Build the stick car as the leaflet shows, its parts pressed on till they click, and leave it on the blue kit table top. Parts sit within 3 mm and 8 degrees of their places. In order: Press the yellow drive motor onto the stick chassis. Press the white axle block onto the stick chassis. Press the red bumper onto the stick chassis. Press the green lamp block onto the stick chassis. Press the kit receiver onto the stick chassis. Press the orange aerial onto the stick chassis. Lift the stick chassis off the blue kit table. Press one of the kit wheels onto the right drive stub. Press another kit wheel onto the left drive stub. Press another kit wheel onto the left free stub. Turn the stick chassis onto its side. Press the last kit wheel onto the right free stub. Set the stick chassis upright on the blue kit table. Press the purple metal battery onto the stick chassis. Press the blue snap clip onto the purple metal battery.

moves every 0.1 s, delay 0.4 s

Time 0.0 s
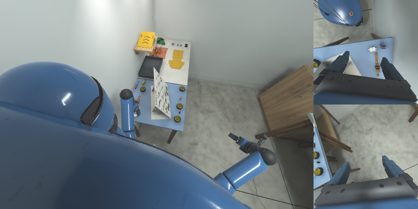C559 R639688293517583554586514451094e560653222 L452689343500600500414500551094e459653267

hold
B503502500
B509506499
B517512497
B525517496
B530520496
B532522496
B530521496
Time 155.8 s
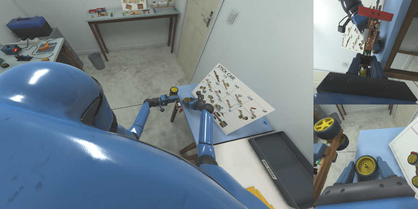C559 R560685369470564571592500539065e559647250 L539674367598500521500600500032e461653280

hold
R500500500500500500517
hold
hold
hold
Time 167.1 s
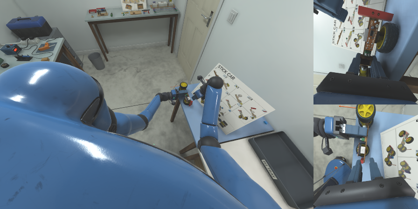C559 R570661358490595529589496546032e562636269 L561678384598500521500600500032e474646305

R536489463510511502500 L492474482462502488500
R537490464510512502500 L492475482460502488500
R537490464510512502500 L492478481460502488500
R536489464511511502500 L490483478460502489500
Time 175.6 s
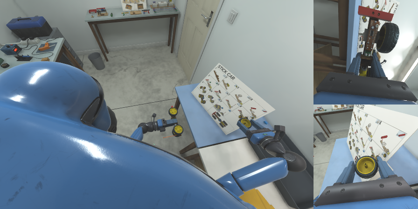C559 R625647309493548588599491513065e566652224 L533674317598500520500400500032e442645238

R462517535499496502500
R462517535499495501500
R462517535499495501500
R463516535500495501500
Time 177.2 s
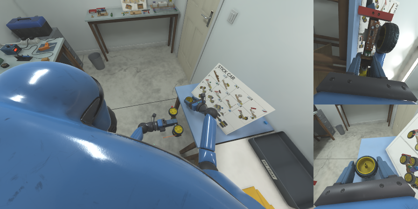C559 R561678367466552579592500539065e559649243 L533674317598500520500400500032e443645238

R500505500
R500503500
hold
hold
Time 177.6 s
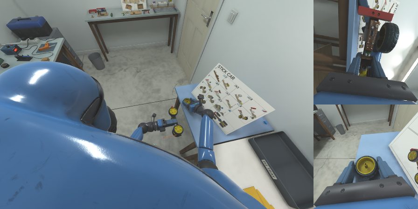C559 R560686368466552579592500539065e559649245 L533674317598500520500400500032e442645238

R500500500
hold
hold
hold
R500500500500500500517
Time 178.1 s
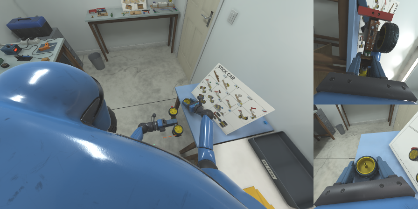C559 R560686368466552579592500539065e559649245 L533674317598500520500400500032e443645238

hold
hold
hold
hold
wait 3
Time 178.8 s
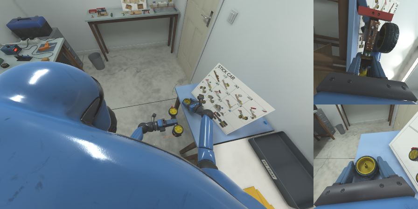C559 R560686368466552579592500539074e559649245 L533674317598500520500400500032e443645238

R500492499
R501483496500499500460
R501474490499497499460
R501467484498496499460
R500463478498494499500
R500461474498492499460
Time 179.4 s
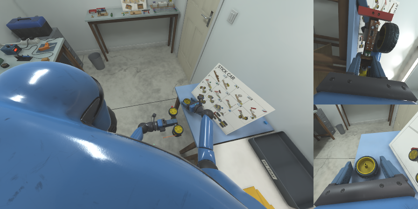C559 R560685368466551579592500539082e559649245 L533674317598500520500400500032e442645238

R500466475497492499460
R500472480497493499460
R500480486498495499460
R499487491499497500500 L501500501
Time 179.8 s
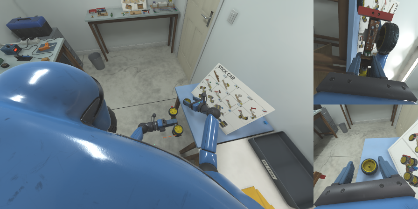C559 R561671362462554575589499545065e559650241 L533674317598500520500400500032e443645238

R499492495500498500500 L507499504
R500495497 L515498509
R500497499500499500500 L525498516
L532498521
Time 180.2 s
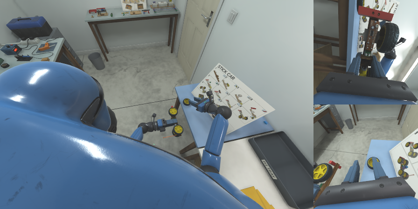C559 R561658352456557569584500554025e560650240 L533674317598500520500400500032e442646238

L537499524
L539499524
L534499521
R500499499 L527500517
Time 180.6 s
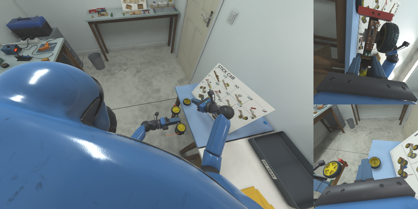C559 R561656351455557569583500555000e561650241 L541673323598499520500400500032e444649249

L519500512
L512500507
L506500504
L503500502
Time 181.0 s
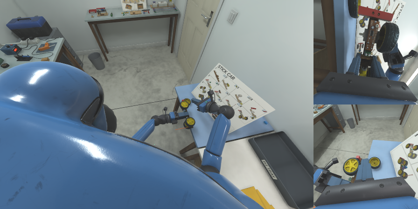C559 R561656351455557568583500555000e560650240 L557673333598499520500400500032e451653263

L502500501
L501499500500499500500
L500499500
hold
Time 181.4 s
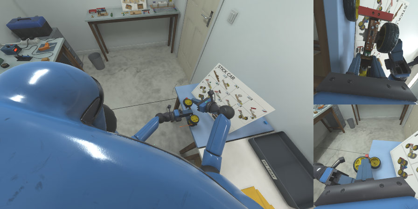C559 R561656351455557568583500555000e561650240 L562674336598500520500400500032e453653266

L500499500
hold
hold
L502500507
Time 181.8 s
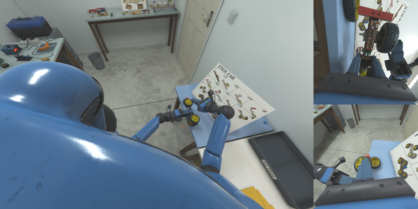C559 R561656351455557568583500555000e561650240 L562674336598500521500400500032e454653266

L505500514
L507500520
L507501522499500500500
L507501522
L507501521
L505503514
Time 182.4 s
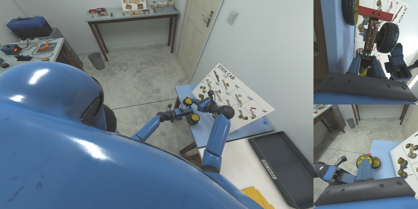C559 R561656351455557568583500555000e561650241 L564674340598500521500400500032e457653270

L502505507
L501504503
L500504500
L500504499
